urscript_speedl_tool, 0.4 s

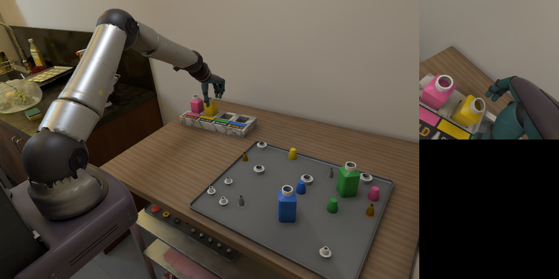R -43 514 1133, 3 100 2, 55 -4 83, 66, tips 15 6 124, 24 86 125, 7 87 126, -10 42 60, -22 41 54. Base. Camera 627, -6 53 85, 99 11 0

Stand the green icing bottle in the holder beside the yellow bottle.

speedl(in_tool([-0.219, -0.072, -0.011, -0.01, 0.00, 0.36]), a=5)
rq_move(83)
set_thumb([0.000, 0.002, 0.000])
set_index([0.000, -0.003, 0.001])
set_middle([0.000, 0.000, 0.000])
set_ring([0.000, 0.001, 0.009])
set_little([0.000, -0.001, 0.008])
set_base([0.000, 0.000, 0.000])
